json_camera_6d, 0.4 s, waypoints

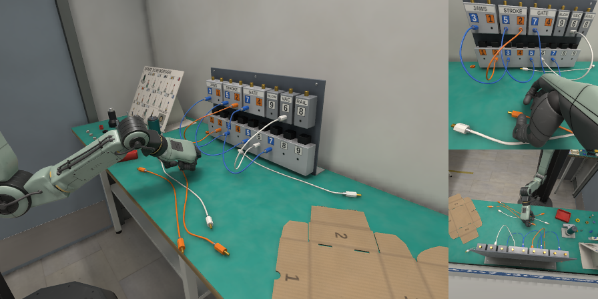R -148 54 922, -10 57 81, 96 -16 23, 14, tips 22 33 129, 24 80 130, 8 53 89, -14 48 80. Base. Camera 1194, -5 -91 -41
{"arm": {"position": [-0.148, 0.054, 0.922], "rotation": [-0.263, -0.805, 0.531, 0.959, -0.160, 0.232], "gripper": 0.014, "thumb": [0.022, 0.033, 0.129], "index": [0.024, 0.080, 0.130], "middle": [0.008, 0.053, 0.089], "ring": [-0.014, 0.048, 0.080]}, "base": [0.000, 0.000, 0.000]}

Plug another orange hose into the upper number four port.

{"arm": {"position": [-0.150, 0.076, 0.944], "rotation": [-0.245, -0.808, 0.536, 0.965, -0.151, 0.213], "gripper": 0.007, "thumb": [0.022, 0.037, 0.129], "index": [0.024, 0.074, 0.130], "middle": [0.008, 0.053, 0.089], "ring": [-0.014, 0.049, 0.079]}, "base": [0.000, 0.000, 0.000]}
